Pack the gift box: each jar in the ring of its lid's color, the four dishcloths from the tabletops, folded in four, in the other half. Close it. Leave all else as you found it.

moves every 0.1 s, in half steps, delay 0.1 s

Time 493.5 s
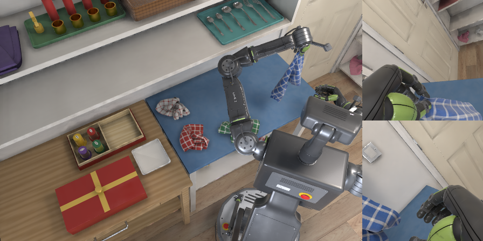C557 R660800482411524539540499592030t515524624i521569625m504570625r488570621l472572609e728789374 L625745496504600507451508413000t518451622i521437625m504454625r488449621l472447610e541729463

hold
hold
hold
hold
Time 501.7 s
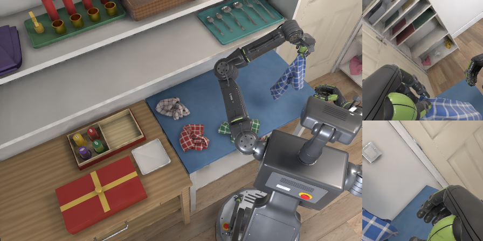C557 R660800482411524539540499592030t515524624i521569625m504570625r488570621l472572609e728790374 L625745493507600504412508453000t518451622i521437625m504454625r488449621l472447610e538737466

L500498492500532502500
L500498492500532500500e509506504
L500498492500532500500e511504505
L500498492500532502500
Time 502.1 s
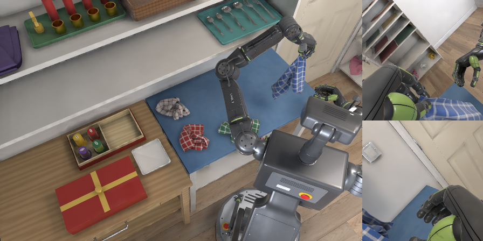C557 R660801482411524539540500592030t515524624i521569625m504570625r488570621l472572609e728790374 L626745492507600502403507476000t518451622i521437625m504454625r488449621l472447610e539739467

L502498492500534502500
L502498492500536500500
L502498492500534500500
L500498492500532502500
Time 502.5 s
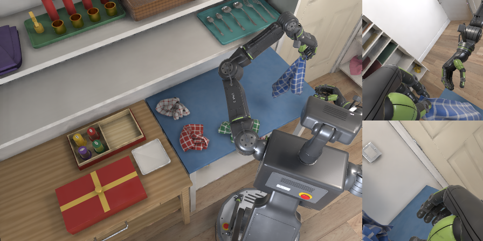C557 R660801482411524539540499592030t515524624i521569625m504570625r488570621l472572609e728790374 L626745491506600501400506501000t518451622i521437625m504454625r488449621l472447610e543741468

L500498492500530502500
L499498494500528502500
L499498494500524502500
L499498494500518500500
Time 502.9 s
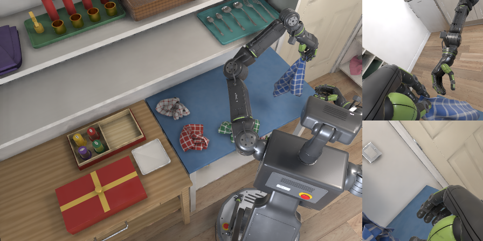C557 R660800482411524539540499592030t515524624i521569625m504570625r488570621l472572609e728790374 L626745490505600499403505523000t518451622i521437625m504454625r488449621l472447610e548742469

L499498496500512500500
L499498496500510500500
L499498498
hold
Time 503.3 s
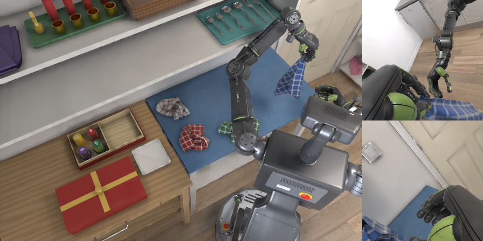C557 R660800482411524539540499592030t515524624i521569625m504570625r488570621l472572609e728790374 L627745489505600498405505532000t518451622i521437625m504454625r488449621l472447610e551742469

hold
hold
L499498498
hold
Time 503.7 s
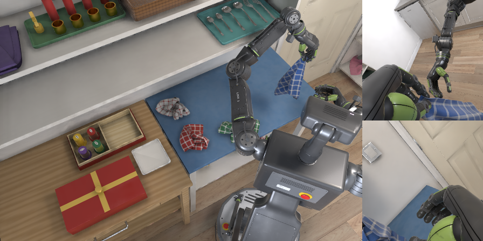C557 R660800482411524539540499592030t515524624i521569625m504570625r488570621l472572609e728790374 L627745489505600498405505532000t518451622i521437625m504454625r488449621l472447610e551742470

hold
hold
hold
hold
